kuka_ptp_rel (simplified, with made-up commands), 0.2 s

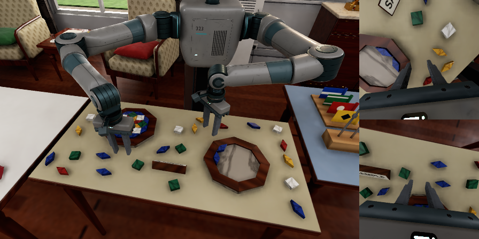R joints 91 54 -96 96 -90 84 -130, 623 -370 70, 0 1 -100, -14 -99 -1, 40. L joints 94 15 -100 111 -90 81 38, 495 -14 68, 0 0 -100, -84 -54 0, 51. Torso joints 646. Base. Camera 1112 -145 695, -73 0 -68, -1 100 1

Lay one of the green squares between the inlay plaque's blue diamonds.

R: PTP_REL {A1 0.06, A2 3.00, A3 -0.12, A4 -3.61, A5 0.05, A6 0.42, A7 -3.71}
L: PTP_REL {A1 -0.37, A2 -2.76, A3 0.19, A4 -4.03, A5 0.33, A6 0.07, A7 -1.26}
